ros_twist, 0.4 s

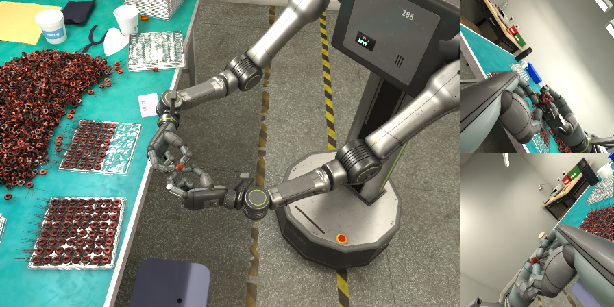R 800 -118 981, -1 99 -14, 100 1 0, 8, tips 20 36 128, 22 71 130, 7 53 77, -12 50 68, -26 49 62. L 798 -137 953, 3 -100 5, -100 -3 0, 4, tips 21 -39 127, 22 -69 129, 8 -52 80, -11 -49 72, -26 -48 65. Camera 1138 494 1875, -42 -49 -77, -78 63 2

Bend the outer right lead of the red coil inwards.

right_twist: {linear: {x: 0.000, y: 0.000, z: 0.000}, angular: {x: 0.00, y: 0.00, z: 0.00}}
right_gripper: {position: 0.000}
right_thumb: {thumb_x: 0.000, thumb_y: 0.000, thumb_z: 0.000}
right_index: {index_x: 0.000, index_y: 0.000, index_z: 0.000}
right_middle: {middle_x: 0.000, middle_y: 0.000, middle_z: 0.000}
right_ring: {ring_x: 0.000, ring_y: 0.000, ring_z: 0.000}
right_little: {little_x: 0.000, little_y: 0.000, little_z: 0.000}
left_twist: {linear: {x: 0.001, y: -0.001, z: 0.000}, angular: {x: 0.00, y: 0.00, z: 0.00}}
left_gripper: {position: 0.002}
left_thumb: {thumb_x: 0.000, thumb_y: -0.004, thumb_z: 0.002}
left_index: {index_x: 0.000, index_y: 0.004, index_z: 0.000}
left_middle: {middle_x: 0.000, middle_y: 0.000, middle_z: 0.000}
left_ring: {ring_x: 0.000, ring_y: 0.000, ring_z: 0.000}
left_little: {little_x: 0.000, little_y: 0.000, little_z: 0.000}
